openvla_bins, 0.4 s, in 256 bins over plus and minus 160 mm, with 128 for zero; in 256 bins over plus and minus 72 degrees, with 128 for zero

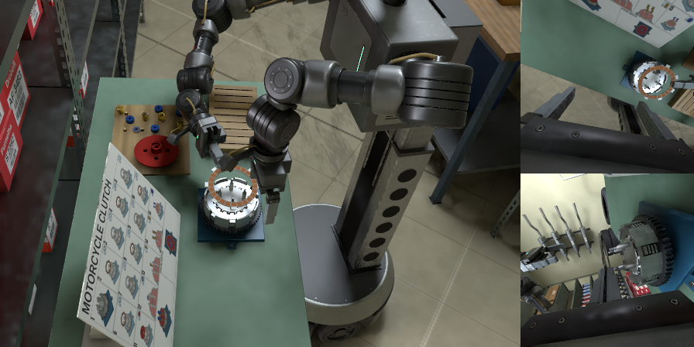R -95 -19 1380, 43 78 -46, -16 57 81, 2. L 3 45 1117, -9 66 74, -23 -74 63, 110. Camera 1151, 9 -66 -74

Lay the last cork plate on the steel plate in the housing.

127 131 132 128 128 128 0 128 128 128 128 128 128 255
